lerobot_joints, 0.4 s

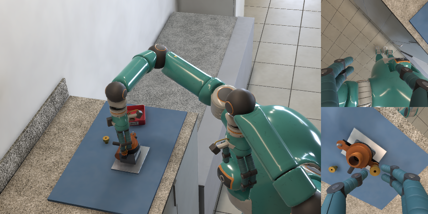R joints 95 90 -66 111 106 -95 -44, 418 -331 1059, 1 1 -100, 4 100 1, 28, tips 0 -23 145, 12 22 147, -12 22 147. L joints 139 75 -61 110 -36 115 -6, 248 177 1300, 1 0 -100, 0 -100 0, 92, tips 0 55 145, 12 -54 147, -12 -54 147. Torso joints 465. Base. Camera 763 991 2288, -28 -73 -62, -91 40 -6
{"right_j1.pos": 94.5, "right_j2.pos": 90.5, "right_j3.pos": -65.6, "right_j4.pos": 111.2, "right_j5.pos": 106.5, "right_j6.pos": -94.5, "right_j7.pos": -43.7, "right_grip.pos": 22, "right_thumb_x.pos": 0.0, "right_thumb_y.pos": -23.3, "right_thumb_z.pos": 145.0, "right_index_x.pos": 11.5, "right_index_y.pos": 22.1, "right_index_z.pos": 146.5, "right_middle_x.pos": -11.5, "right_middle_y.pos": 22.2, "right_middle_z.pos": 146.9, "left_j1.pos": 139.2, "left_j2.pos": 74.9, "left_j3.pos": -61.0, "left_j4.pos": 110.3, "left_j5.pos": -36.0, "left_j6.pos": 115.2, "left_j7.pos": -5.7, "left_grip.pos": 73, "left_thumb_x.pos": 0.0, "left_thumb_y.pos": 55.2, "left_thumb_z.pos": 145.1, "left_index_x.pos": 11.5, "left_index_y.pos": -54.2, "left_index_z.pos": 146.9, "left_middle_x.pos": -11.5, "left_middle_y.pos": -53.8, "left_middle_z.pos": 146.7, "t1.pos": 465.1, "forward.pos": 0.0, "left.pos": 0.0, "turn_left.pos": 0.0}

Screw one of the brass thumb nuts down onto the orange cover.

{"right_j1.pos": 91.4, "right_j2.pos": 89.4, "right_j3.pos": -61.7, "right_j4.pos": 110.8, "right_j5.pos": 105.5, "right_j6.pos": -96.1, "right_j7.pos": -97.0, "right_grip.pos": 23, "right_thumb_x.pos": 0.0, "right_thumb_y.pos": -23.1, "right_thumb_z.pos": 145.0, "right_index_x.pos": 11.5, "right_index_y.pos": 21.7, "right_index_z.pos": 146.5, "right_middle_x.pos": -11.5, "right_middle_y.pos": 22.0, "right_middle_z.pos": 147.0, "left_j1.pos": 139.0, "left_j2.pos": 74.9, "left_j3.pos": -61.0, "left_j4.pos": 110.3, "left_j5.pos": -36.0, "left_j6.pos": 115.2, "left_j7.pos": -5.7, "left_grip.pos": 73, "left_thumb_x.pos": 0.0, "left_thumb_y.pos": 55.4, "left_thumb_z.pos": 145.0, "left_index_x.pos": 11.5, "left_index_y.pos": -54.5, "left_index_z.pos": 146.9, "left_middle_x.pos": -11.5, "left_middle_y.pos": -54.2, "left_middle_z.pos": 146.7, "t1.pos": 465.6, "forward.pos": 0.0, "left.pos": 0.1, "turn_left.pos": 0.0}
